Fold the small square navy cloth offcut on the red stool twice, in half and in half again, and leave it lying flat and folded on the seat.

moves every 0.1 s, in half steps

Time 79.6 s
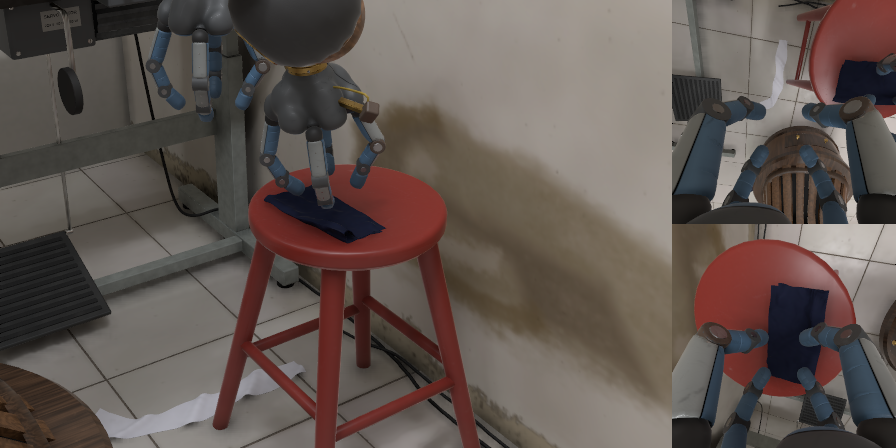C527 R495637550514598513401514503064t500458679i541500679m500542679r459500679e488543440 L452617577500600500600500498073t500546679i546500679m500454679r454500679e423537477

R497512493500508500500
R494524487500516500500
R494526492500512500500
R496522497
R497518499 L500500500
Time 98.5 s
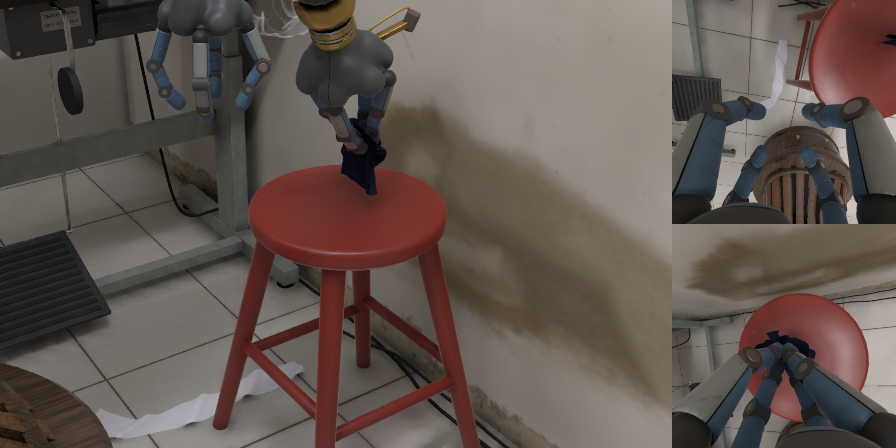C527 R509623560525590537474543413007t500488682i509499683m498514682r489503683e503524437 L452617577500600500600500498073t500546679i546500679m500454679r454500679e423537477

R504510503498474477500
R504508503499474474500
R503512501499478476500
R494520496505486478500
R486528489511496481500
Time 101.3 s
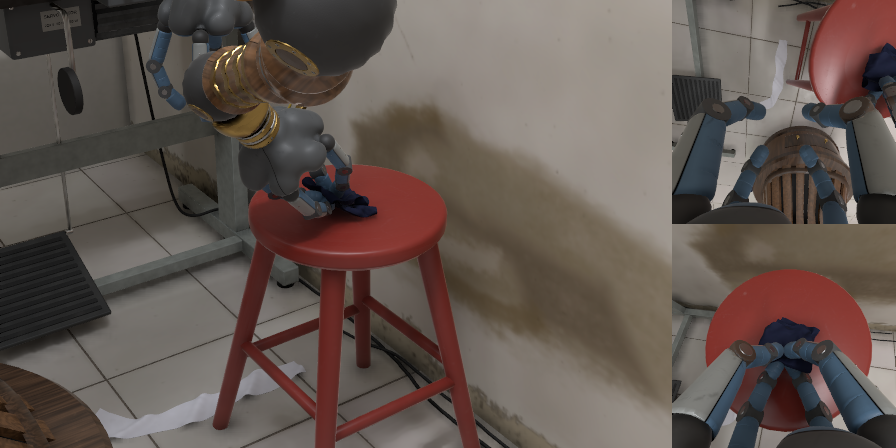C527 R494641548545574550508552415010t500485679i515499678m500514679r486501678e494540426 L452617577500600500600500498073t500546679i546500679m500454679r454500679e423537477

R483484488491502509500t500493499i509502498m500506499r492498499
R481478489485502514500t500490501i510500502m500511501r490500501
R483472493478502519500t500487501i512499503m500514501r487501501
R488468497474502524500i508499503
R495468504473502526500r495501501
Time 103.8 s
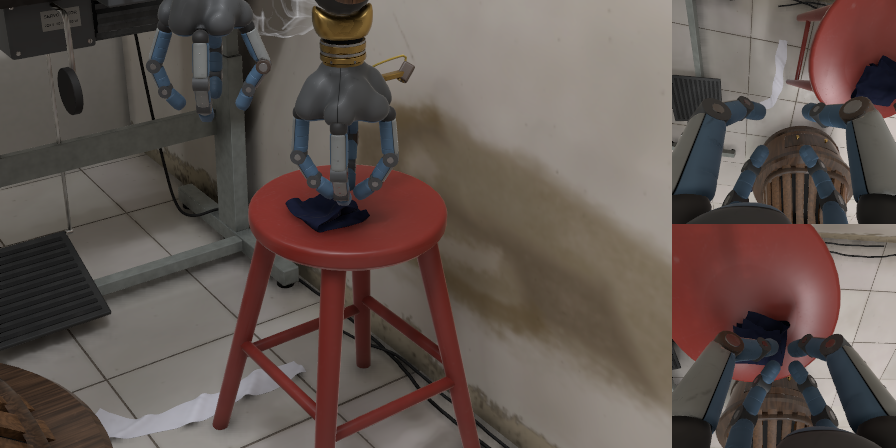C527 R503636540503600496486497401026t500476677i520500676m500522676r479500676e501521448 L452617577500600500600500498073t500546679i546500679m500454679r454500679e423537477

R502524495t500498502i505500503m500504503r495500503
R497528499499500498500t500501500i499500500m499500500r501500500
R500526500t500504499i495500498m500495498r506500498
R500522500t500500501i503500501m500501501r498500501
R498518501
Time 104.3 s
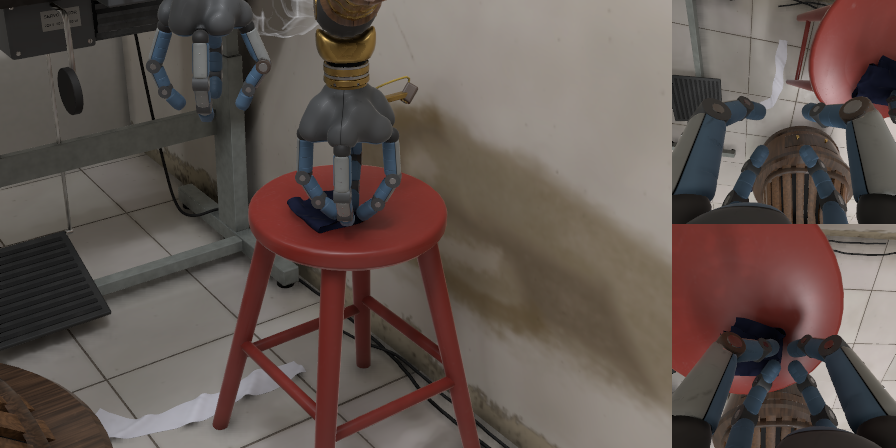C527 R503643539503600496486496401024t500477677i520500677m500521676r480500677e499525449 L452617577500600500600500498073t500546679i546500679m500454679r454500679e423537477

R498512501
R497506499t500496500i505500501m500504501r495500501
R499502498t500491500i509500500m500509500r490500500
R501500497t500483500i514500500m500514500r483500500
R504500498t500481500i513500500m500513500r480500500
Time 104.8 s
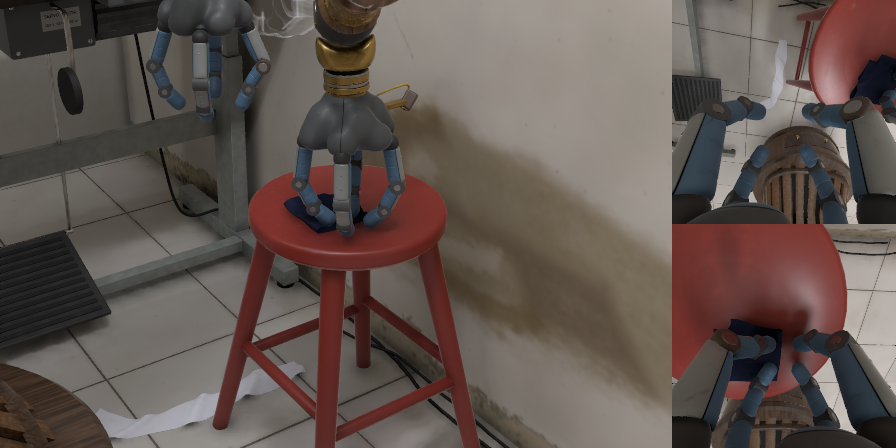C527 R503645539503600496486497401043t500469678i532500678m500532678r469500678e498526449 L452617577500600500600500498073t500546679i546500679m500454679r454500679e423537477

R504498498t500483500r483500500
R503498496r487500501
R503498496i499500500m500499500r494500501
R504498498t500506499i492500498m500492498r507500499
R504500498t500512498i487500495m500487495r515500497
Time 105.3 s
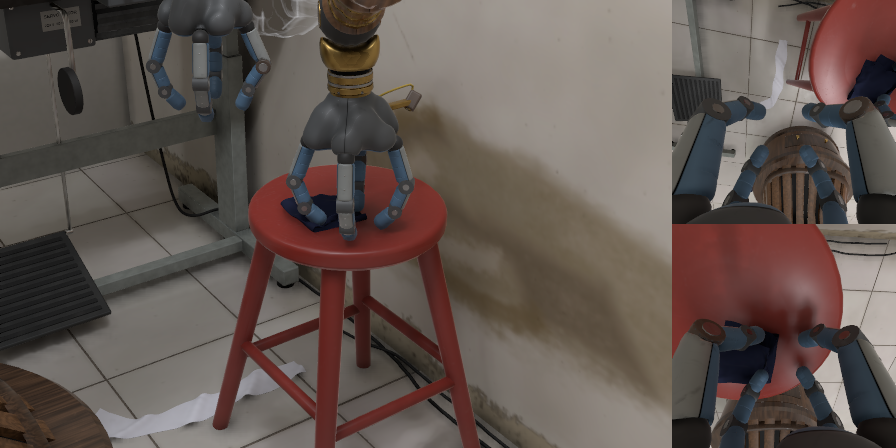C527 R505645538503600496486497401065t500453678i538500678m500538678r454500678e498526449 L452617577500600500600500498073t500546679i546500679m500454679r454500679e423537477

R503500496t500513498i486500495m500486495r517500496
R503498496t500508498
R503496496t500505499i494500498m500494498r508500498
R504496498t500502500i499500500m500499500r502500500
R502490499t500499501i502500502m500503502r498500502
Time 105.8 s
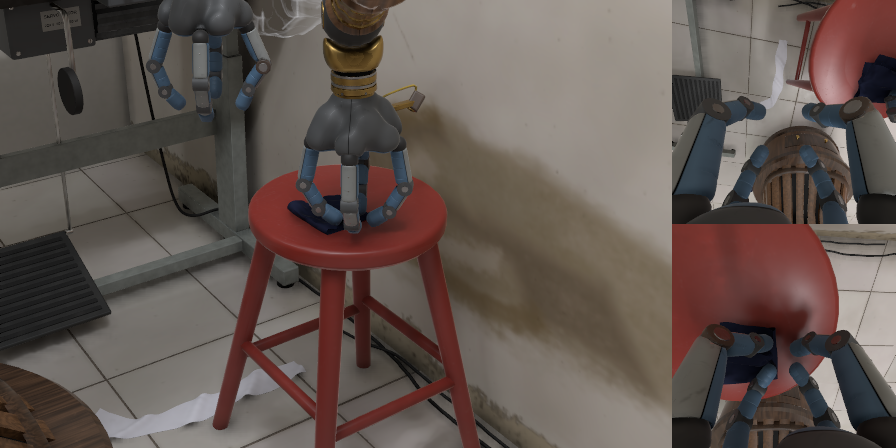C527 R506645538503600496486497401038t500467675i524500673m500524673r472500674e498526448 L452617577500600500600500498073t500546679i546500679m500454679r454500679e423537477

R499480498t500498502i504500503m500504503r495500503e506488504
R497470499t500498502i505500503m500505503r495500503
R496464502t500495503i514500504m500514504r491500504
R495474509500508500500t500495502r492500503
R495484518501516502500t500496501r494500501
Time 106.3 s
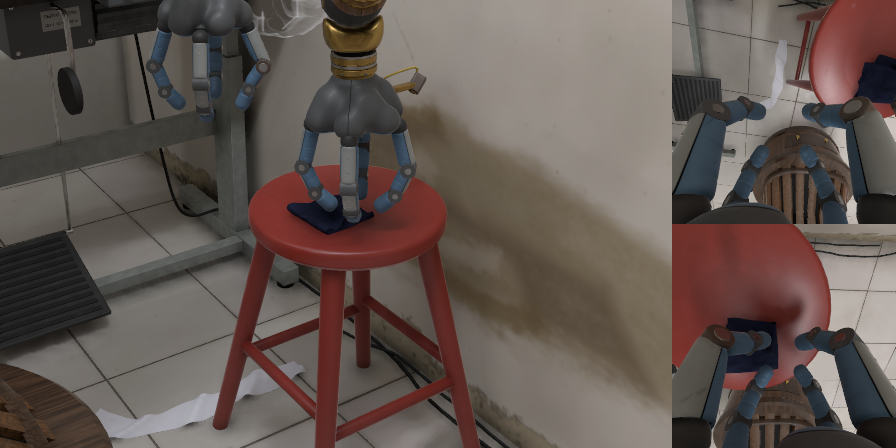C527 R506638538503600496483497401055t500462679i536500678m500536678r463500679e501522447 L452617577500600500600500498073t500546679i546500679m500454679r454500679e423537477

R491490527503520501500
R489490532503524501500
R486490536504530500500
R487490537504534500500
R487492542505534502500
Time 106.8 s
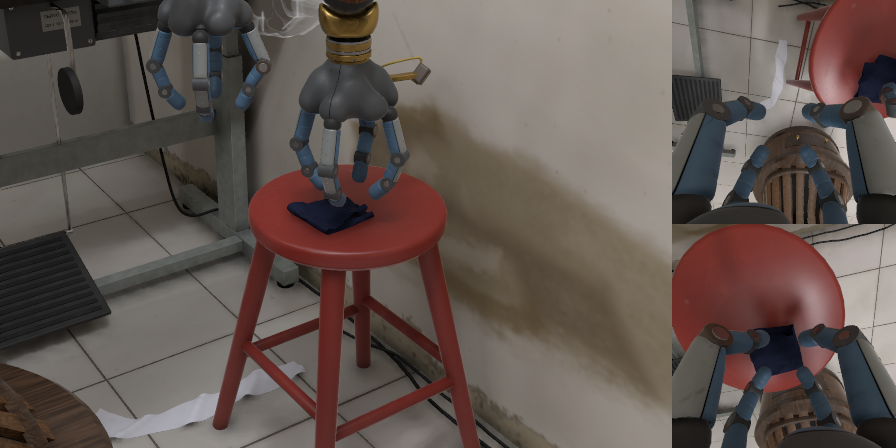C527 R503636547501600499458499409060t500460679i539500679m500540679r460500679e498523453 L452617577500600500600500498073t500546679i546500679m500454679r454500679e423537477

R485494543505534502500e483502533
R484496541504534500500
R487496542506534499500
R487500537506532499500
R489502532504528500500
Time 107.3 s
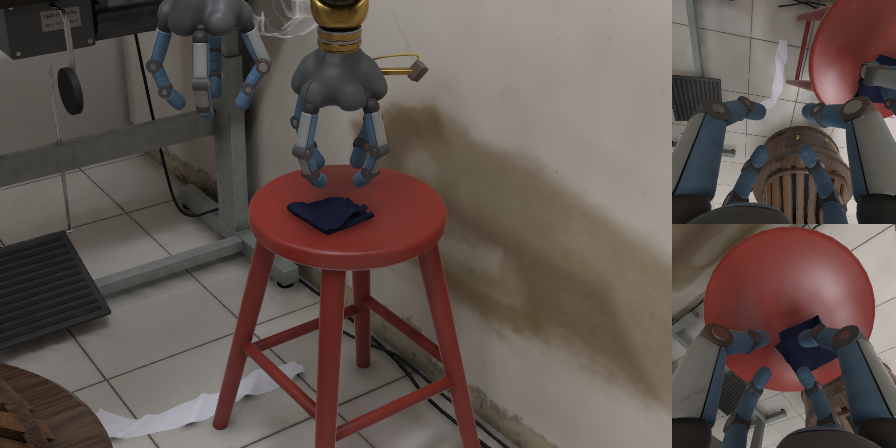C527 R500635559501600503431503427060t500460679i540500679m500540679r460500679e493525461 L452617577500600500600500498073t500546679i546500679m500454679r454500679e423537477

R491502527503522501500
R492502520503516501500
R495500509502508499500
R496500502502502499500
hold
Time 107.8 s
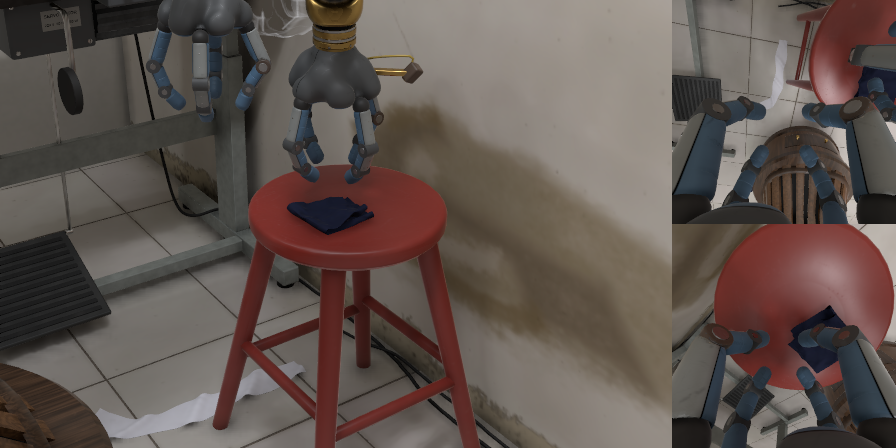C527 R498636564500600505423503437060t500460679i540500679m500540679r460500679e490526464 L452617577500600500600500498073t500546679i546500679m500454679r454500679e423537477

hold
R498510501500488500500t500503500i497500500m500497500r502500500
R498524501500478500500t500505500i495500500m500495500r504500500
R497530499500484500500t500505500i495500500m500495500r504500500
R499526498t500504500i496500500m500496500r505500500
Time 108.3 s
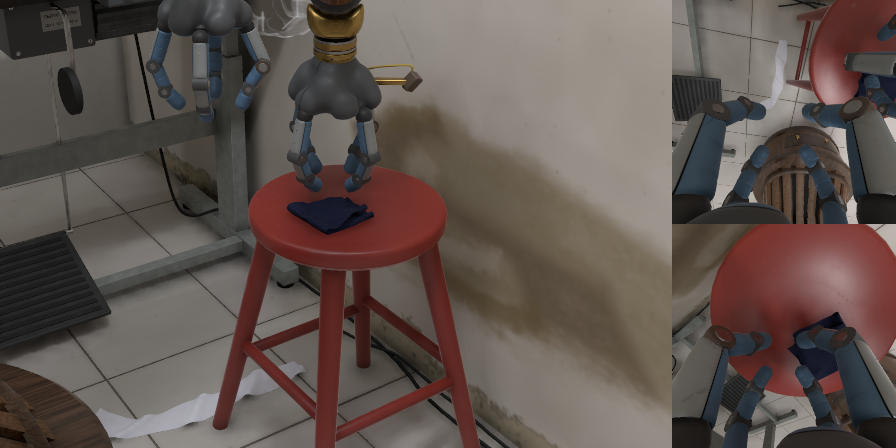C527 R498641564499600505430503429052t500464679i536500679m500536679r463500679e487527466 L452617577500600500600500498073t500546679i546500679m500454679r454500679e423537477

R499522498t500503499i495500498m500495498r504500499
R499516498t500501500i499500500m500499500r501500500
R497510499r501500500
R497506499t500502501i499500501m500499501r501500501
R496502500502496499500t500505500i495500500m500496500r504500500
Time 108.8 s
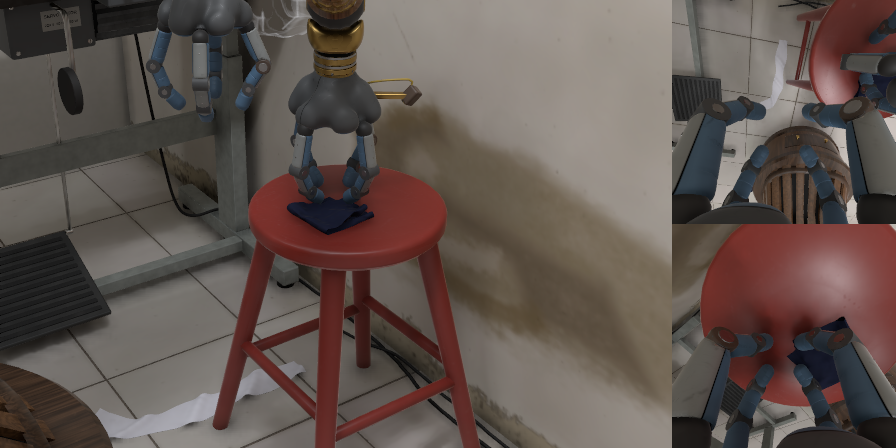C527 R498645564500600505430503429047t500467679i533500679m500533679r466500679e485529467 L452617577500600500600500498073t500546679i546500679m500454679r454500679e423537477

R495502498502492499500t500505500m500496500r505500500
R492502497500490500500t500506500i495500500m500495500r505500500
R491502495500490500500m500496500r505500500
R491500495500488500500t500503499i497500499m500498499r503500499
R494500496500488500500t500506497i492500497m500493497r508500496e500496504
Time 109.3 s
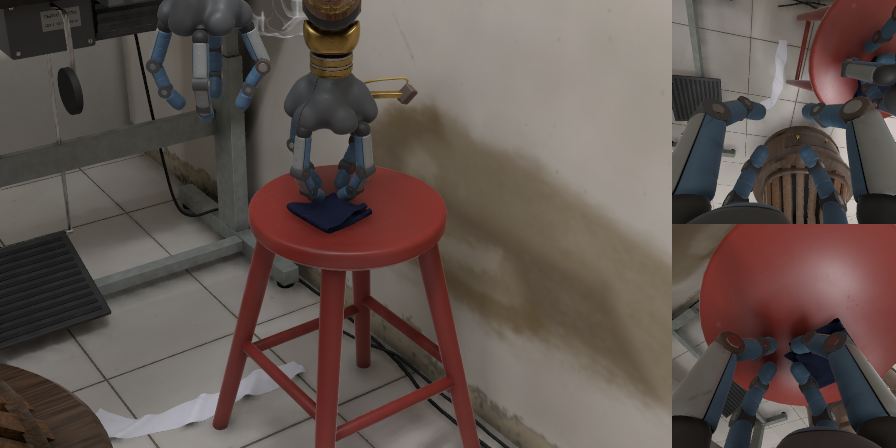C527 R496645563499600505437503423032t500474679i526500678m500526678r473500679e485529466 L452617577500600500600500498073t500546679i546500679m500454679r454500679e423537477

R495500498t500499500i500500501m500500501r501500500
Rt500498501
hold
R499500498
Ri503501501
Rm500502502
R499498498i504501502
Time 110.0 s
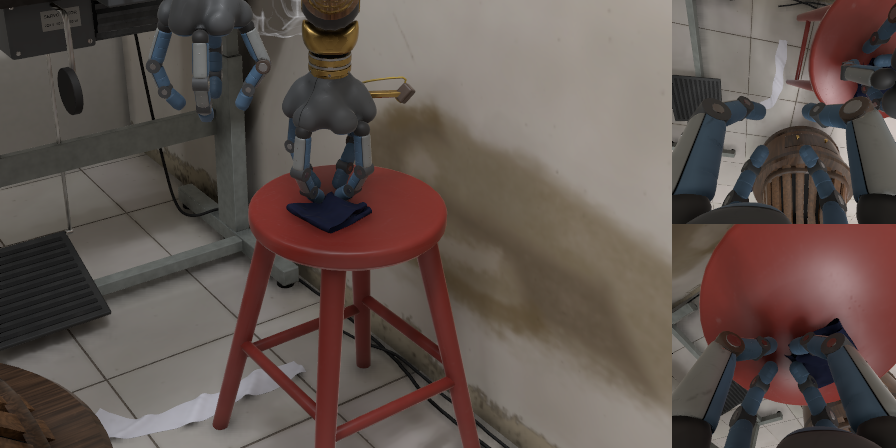C527 R496645563499600505439503421031t500474679i524500678m500525678r474500679e486529467 L452617577500600500600500498073t500546679i546500679m500454679r454500679e423537477

R499492498i504500502m500503502
R499484498
R499470498i501500500m500501500
R499456498t500498500i501500499m500502499r497500500
R499440494t500492500i506500499m500507499r492500500
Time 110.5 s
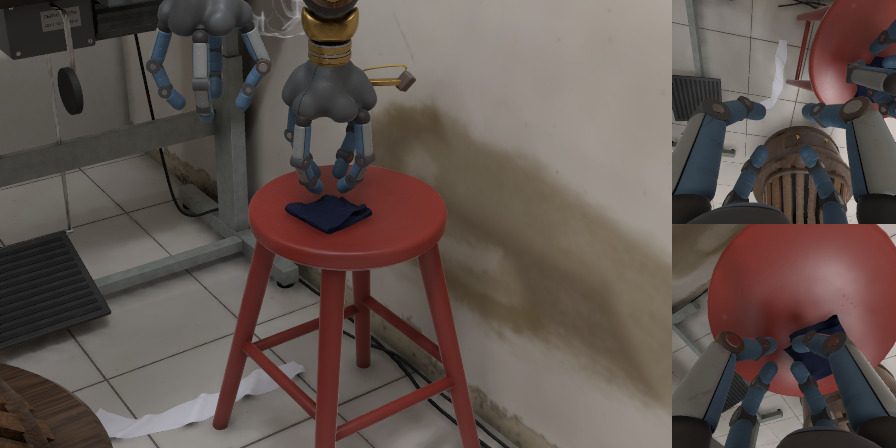C527 R496639563499600505439503421034t500473679i528500679m500527679r474500679e489527464 L452617577500600500600500498073t500546679i546500679m500454679r454500679e423537477

R505430487t500487500i512500499m500513499r487500500e534472475
R509426473t500483500i516500500m500517500r483500500e543468464
R515424462t500482500i518500500m500518500r481500500e544470452
R521430452t500482499i519500500m500519500r481500500e542474444
R528438447t500485500i517500500m500516500r483500500e538476441
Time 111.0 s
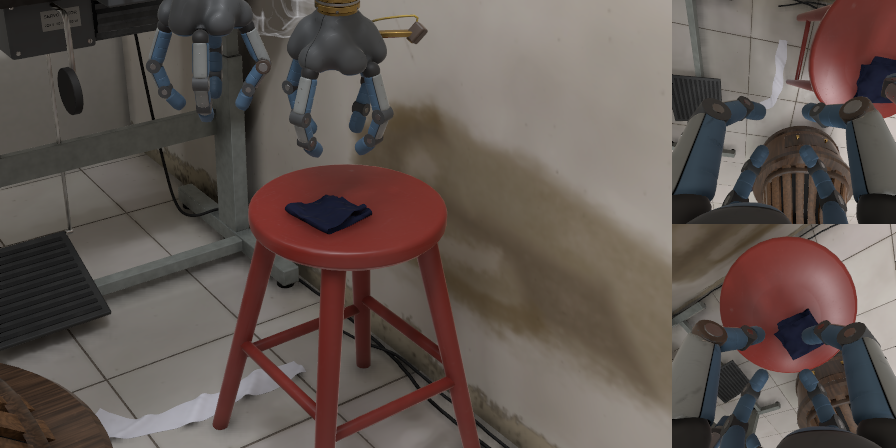C527 R499620555500600506439504421080t500449679i548500679m500549679r451500678e502519451 L452617577500600500600500498073t500546679i546500679m500454679r454500679e423537477

R528454447m500511500e530482448
R524468453
R517482465
R511488477
R506492488
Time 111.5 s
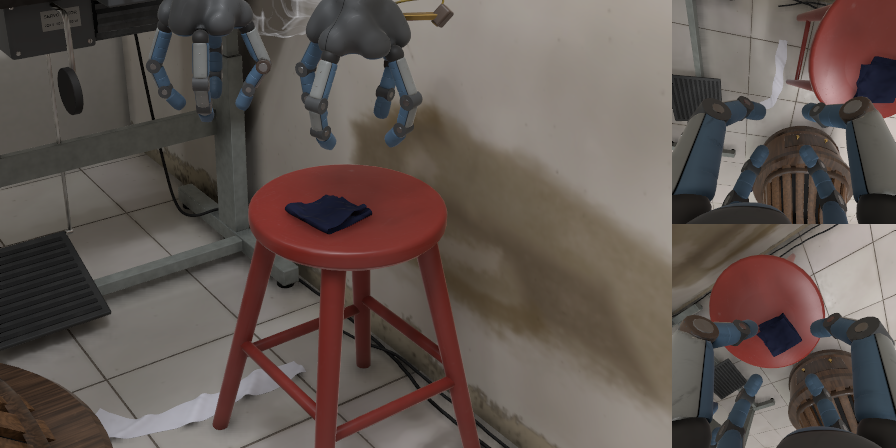C527 R505612544499600505439504421099t500441679i560500679m500559679r440500678e508516439 L452617577500600500600500498073t500546679i546500679m500454679r454500679e423537477

hold
hold
hold
hold
hold
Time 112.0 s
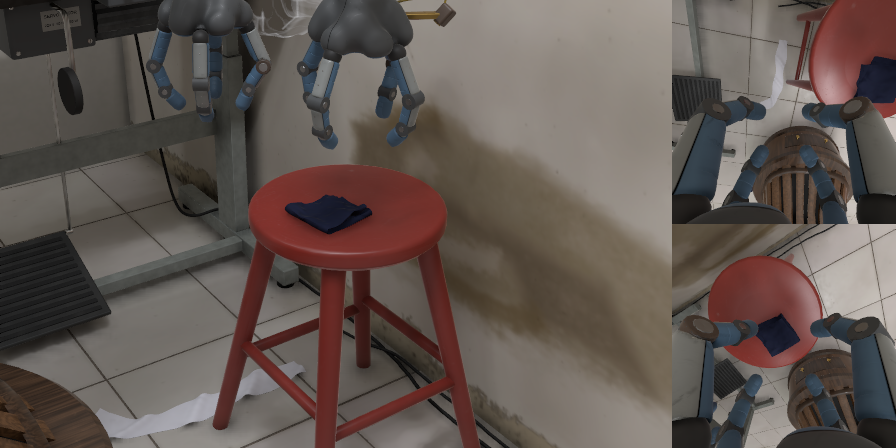C527 R506612543499600505439503421099t500440679i560500679m500560679r440500678e508515439 L452617577500600500600500498073t500546679i546500679m500454679r454500679e423537477

hold
hold
hold
hold
hold
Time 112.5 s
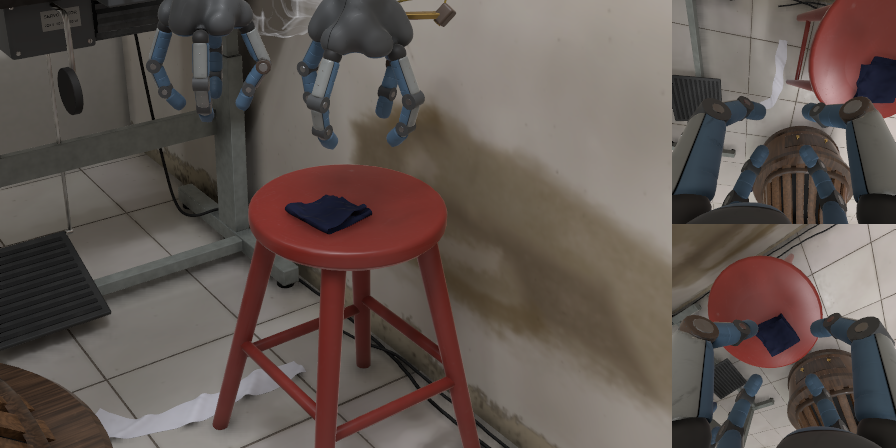C527 R506612543499600505439503421099t500440679i560500679m500560679r440500678e508515439 L452617577500600500600500498073t500546679i546500679m500454679r454500679e423537477

done
